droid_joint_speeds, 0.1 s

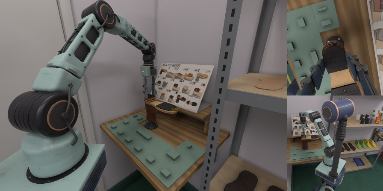R joints 13 40 -15 74 10 67 -73, 578 -224 1023, 1 -1 -100, 70 -71 1, 52. Torso joints 375. Base. Camera -234 -275 1284, 94 11 -32, 10 -99 -4

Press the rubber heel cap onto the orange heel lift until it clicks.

[-0.01, -0.02, 0.00, 0.03, -0.01, -0.02, 0.00, 0.68, 0.004, 0.000, 0.000, 0.00]
